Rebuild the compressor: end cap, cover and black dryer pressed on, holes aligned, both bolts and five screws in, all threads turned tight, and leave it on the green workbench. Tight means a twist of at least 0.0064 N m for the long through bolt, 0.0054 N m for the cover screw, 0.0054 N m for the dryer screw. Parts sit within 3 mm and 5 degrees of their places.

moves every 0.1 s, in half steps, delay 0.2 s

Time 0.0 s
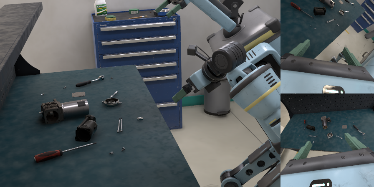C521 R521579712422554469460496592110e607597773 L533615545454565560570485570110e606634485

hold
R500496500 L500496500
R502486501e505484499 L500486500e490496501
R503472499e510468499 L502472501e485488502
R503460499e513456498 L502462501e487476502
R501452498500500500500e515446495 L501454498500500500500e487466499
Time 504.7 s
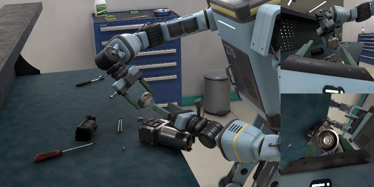C521 R503642601569571485566446552070e509598670 L515641585427474563558525578089e607639496

R510492480
hold
hold
hold
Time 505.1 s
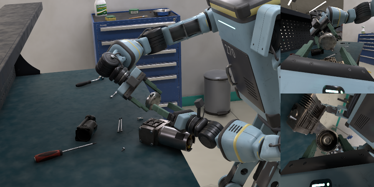C521 R508638590576560476563439548070e510600666 L515641585427474563558525578089e607639496

hold
hold
hold
L488498512502500501496
L478496522501500503500
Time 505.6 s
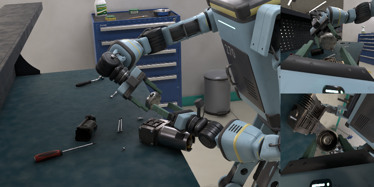C521 R508639590576560476563439548070e510600666 L515641585427474563558525578089e607639496

L475492522501500503500
L478492517
L482492515
L483494513
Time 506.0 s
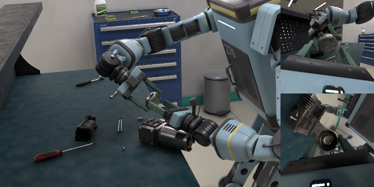C521 R508639590576560476563439548070e510600666 L510640590427472563557526578085e602642500

L489496507
hold
hold
L502502501
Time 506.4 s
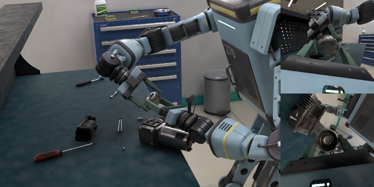C521 R508638590576560476563439548070e510600666 L508638592427472563557526578085e601644502

hold
hold
hold
L502500501
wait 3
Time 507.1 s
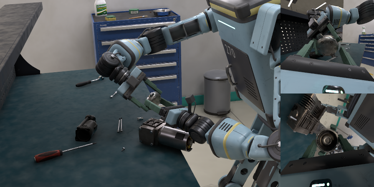C521 R508639590576560476563439548070e510600666 L508639592427472563557526578085e601644502

L498500499500500500460
L498500499499500502460
L500500500499500502460
R500500500 L500500500500500500490
R500500500501500498500 L500500500500500500490
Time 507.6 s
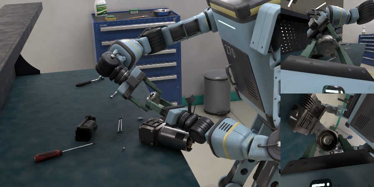C521 R508639590576561476563440548070e510600666 L508639592427472563557526578071e601644502

L500500500500500500490
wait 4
L500498500
hold
hold
hold
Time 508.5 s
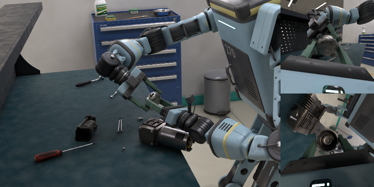C521 R508638590576560476563439548070e510600666 L508639592427472563557526578071e601644502

R500500500500500500520
hold
hold
R497500501
R492494502
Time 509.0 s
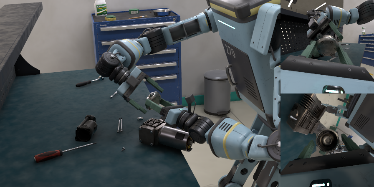C521 R508638590576560476563439548090e510600666 L508638592427472563557526578071e601644502

R484486504
R474480508 L505502496
R469476509 L511504490
R470476508 L517506487
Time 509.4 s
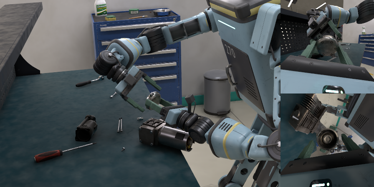C521 R504636591576560476563439548090e510598665 L508639592427472563557526578071e601644502

R475480506 L518506485
R486488503 L511504490
L504500498
hold
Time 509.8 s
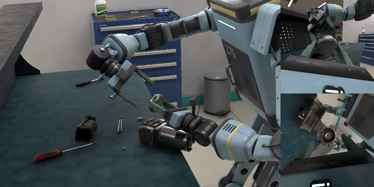C521 R499632593576560476563439548090e509595662 L512640589427472563557526578071e603642499

hold
R498526511495492527460 L535498477500500493500
R497550521488484556460 L567496454501498487500
R499556525484480570460 L586496446501498482500
R496558526484480574460 L589500444503498479500
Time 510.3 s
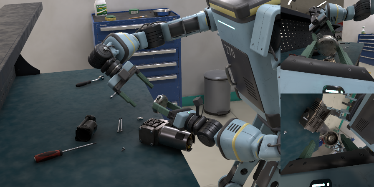C521 R499637595564574478571455554070e508595670 L519640584425476562558523578071e611637494

R492558525483480576460 L592508439503498476500
R490558524483480576460 L595516438503498476500
R494556522483480576473 L594524440504496477500
R496554519484480570500 L587542445504496477500
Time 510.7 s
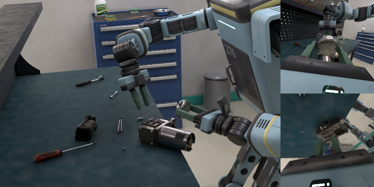C521 R497651601516595474574506567013e509594689 L539641570421489561560511579071e626617481

R498554515486482559500 L570564453504496481500
R500556507491488539500 L537592473
R502560501496494523500e510534506 L504610493499498497500
R500564500e509532496 L483606509
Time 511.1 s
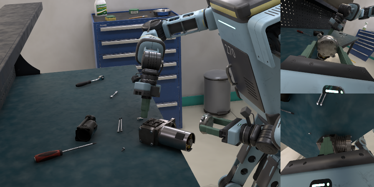C521 R497663604479591465555541573000e512600699 L553655560419498559559501581071e630608477

R503556499 L478584513
R503530499 L485546510
R500508500
hold
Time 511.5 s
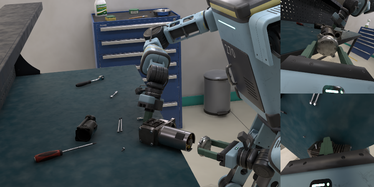C521 R498674604475590465553543573000e514606698 L550672563419499559559502581071e629622484

hold
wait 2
R503500499
R505500496
R507500492
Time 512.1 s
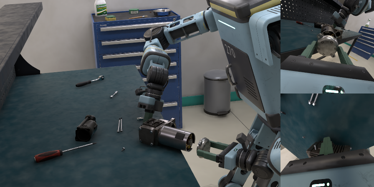C521 R498674604475590465553543573000e514606698 L550672563419499559558502581071e629622484

R500500500
hold
R500500500
hold
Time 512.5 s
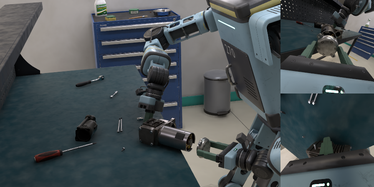C521 R498674604475590465553543573000e514606697 L550672563419499559558502581071e629622484

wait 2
L491498507
L483496513501500498500
L481494517504498498500
L481494517
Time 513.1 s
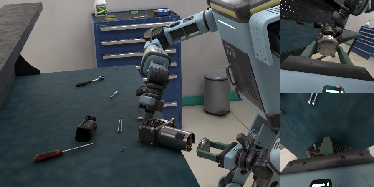C521 R498674604475590465553543573000e514606697 L549672563419499559559502581071e629623484

L481494517
L482494515501500498500
hold
L496498502
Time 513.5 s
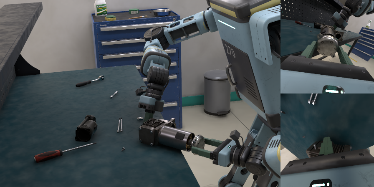C521 R498674604475590465553543573000e514606697 L545671567418499558558500582071e628627487

L500500500
hold
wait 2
L499500502
L493500503502498501500
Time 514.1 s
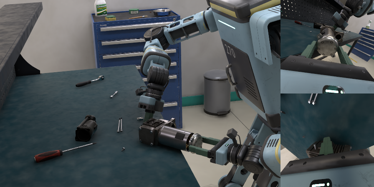C521 R498674604475590465553543573000e514606697 L544671568418500558558499582071e628627487

L491500504
L491500507
L492500505
L492500505
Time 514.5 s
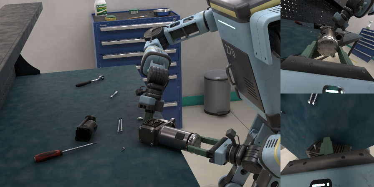C521 R498674604475590465553543573000e514606697 L542671569418499557557499582071e628628488

L492498505
L494500506
L492500505
L500500500
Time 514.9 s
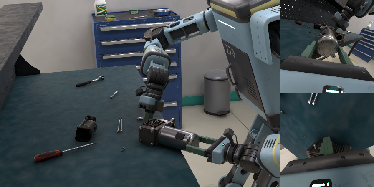C521 R498674604475590465553543573000e514606697 L541671570418499557557499582071e628629489

hold
hold
R500500500
hold
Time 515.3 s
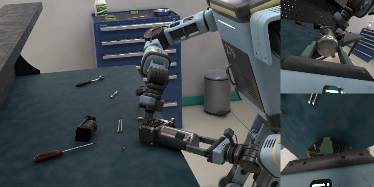C521 R498674604475590465553543573000e514606697 L541671569418499557557499582071e628629489

hold
L499500502
L496500502
L495500504
hold
hold
L494500506
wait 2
L491500507
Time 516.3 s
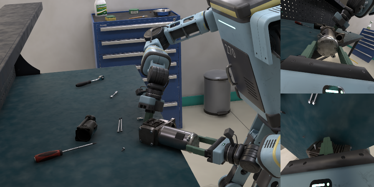C521 R498674604475590465553543573000e514606697 L541671570418499557557499582071e628630489

hold
L489500507
L488498509
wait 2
L488500509
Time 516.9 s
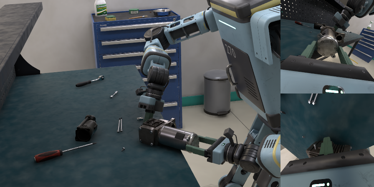C521 R498674604474590465553543573000e514606697 L541671570418499557557499582071e628630489

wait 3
L486498512
L482498515
hold
L483500513
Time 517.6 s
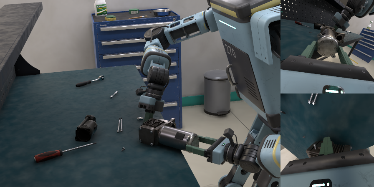C521 R498674604474590465553543573000e514606697 L541671570418499557557499582071e628630489

L483500513
L481500512
hold
L483498513
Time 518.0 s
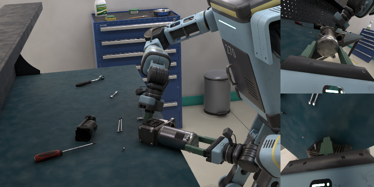C521 R498674604474590465553543573000e514606697 L540671570418499557557499582071e627630490

hold
hold
hold
L480498514
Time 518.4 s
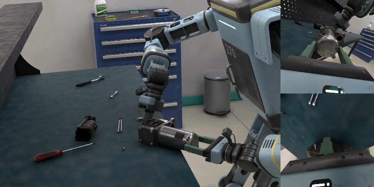C521 R498674604474590465553543573000e514606697 L540671571418499557557499582071e627631490

L476498516
L475498518
L478500517
L478498517
L478498517
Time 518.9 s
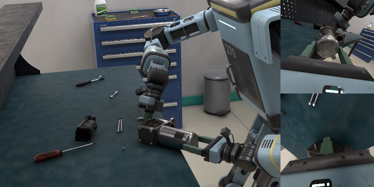C521 R497674604474590466553543573000e514606698 L538671572418499557557499582072e627632491

hold
hold
hold
L496498502
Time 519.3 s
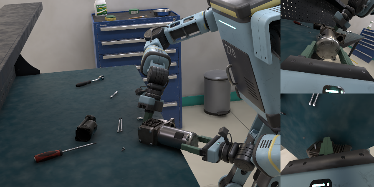C521 R497674604474590466553543573000e514606698 L537671572418499557557499582071e626633491

hold
L500498500
L509498493
hold
L504500498
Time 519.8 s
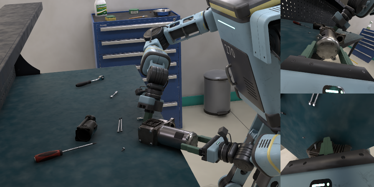C521 R497674604474590465553543573000e514606698 L537671572418499557557499582071e626632491

hold
hold
hold
hold
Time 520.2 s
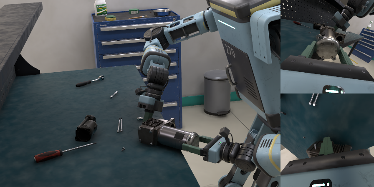C521 R497674604474590465553544573000e514606698 L538671572418499557557499582071e626632491

L509500493
L519500488
L525500482
L526502480499502502500
L529504478
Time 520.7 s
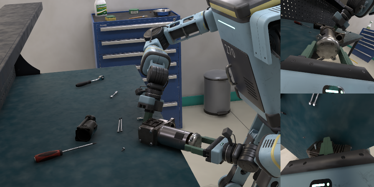C521 R497674604474590465553544573000e514606698 L541671569418499557557499582071e628629489

L530504476497502501500
L532504475497502501500
L529504478499502502500
L519504488
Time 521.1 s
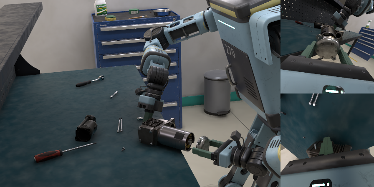C521 R497674604474590465553543573000e514606698 L548672564419499558558501581071e629623485

hold
L501500498
hold
hold
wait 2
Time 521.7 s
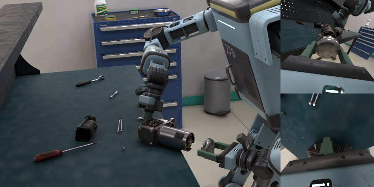C521 R497674604474590465553543573000e514606698 L550672562419499559559501581071e629622484

L490498508
L482496515
L478494517501498498500
L478494517
L478496517501498498500
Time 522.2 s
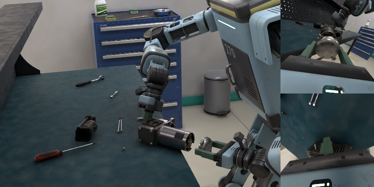C521 R497674604474590465553543573000e514606698 L547672565419499558558500581071e629624485

L479496515
L488496509
hold
hold
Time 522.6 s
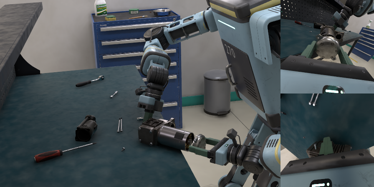C521 R497674604474590465553543573000e514606698 L543671568418499558558500582071e628627487

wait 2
L499500502503500499500
L495500504
L494500506
L495500504
L493500503
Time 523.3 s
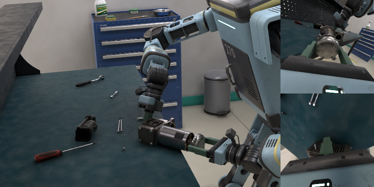C521 R497674604474590465553543573000e514606698 L542671569418499558558499582071e628628488

L492500505
L492500505
L493500503
L493500503
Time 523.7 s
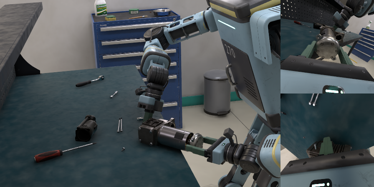C521 R497674604474590465553543573000e514606698 L541671570418499558558499582071e627629489

L493500503
L492500505
L494500506
L496500502
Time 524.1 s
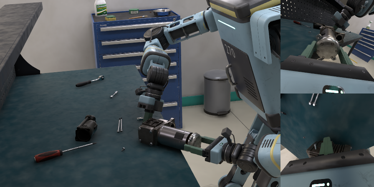C521 R497674604474590465553543573000e514606698 L539671571418499558558499582071e626631490

hold
hold
hold
L500500500
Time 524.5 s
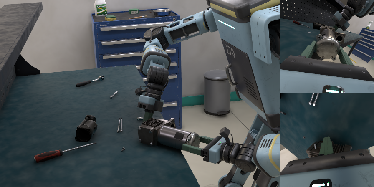C521 R497674604474590465553543573000e514606698 L538671571418499558558499582071e626631490

L499500502502498501500
L496500502
L496500502502500501500
L496500502
L495500504
L495500504
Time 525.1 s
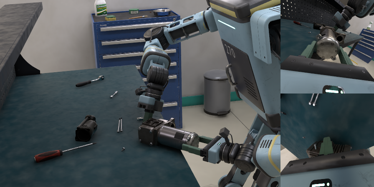C521 R497674604474590465553543573000e514606698 L538671572418498557557498582071e626632491

L493498503
R500500500500500500500 L500500500
hold
hold
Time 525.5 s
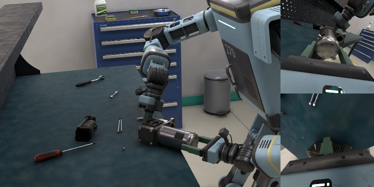C521 R497674604474590465553543573000e514606698 L537671572418498557557498582071e626632491

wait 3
R503500499 L496498502
R505500496 L490498506
R508500495 L485498510
R511500493 L481498512
R513500489 L477498514
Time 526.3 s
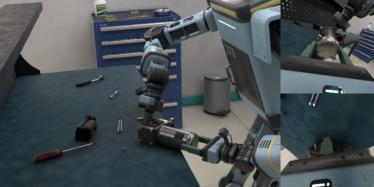C521 R497674604474590466553543573000e514606697 L537671572418498557557498582071e625633491

R516500489 L474498517
R518500485 L473498519
R521500485 L474496520
L474496520
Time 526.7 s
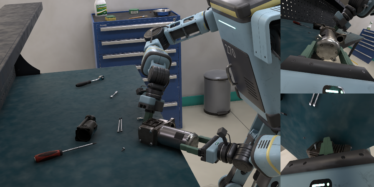C521 R497674604472590467553543573000e514606697 L536671573418498557557498582072e625634492

L473496521
L473496521
L474496520
hold
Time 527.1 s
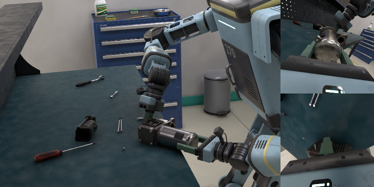C521 R497674604472590467553543573000e514606697 L533671575418498557557498582072e624636494

L485496514
hold
L486496512
R522500483
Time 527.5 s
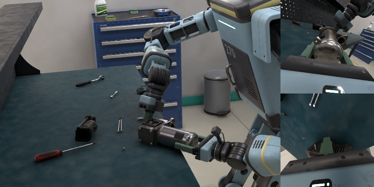C521 R497674604472590468553543573000e514606697 L532671576418498557557498582071e623637494

R525500482 L483496513
R527500479 L481496517
R529500478 L478496517
R533500476 L478496517
R536500475 L480494518
R537500473 L481494517
